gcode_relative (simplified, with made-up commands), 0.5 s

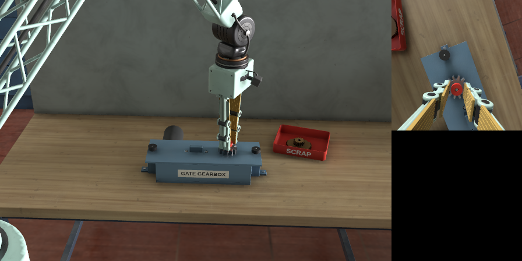R 551 -568 121, 0 0 -100, -88 47 0, 33. Base. Camera -731 -521 884, 87 3 -50, 4 -100 1

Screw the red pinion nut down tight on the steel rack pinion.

G91 G1 X-0.2 Y-0.2 Z0.6 A0.1 B0.0 C0.3 S18.0
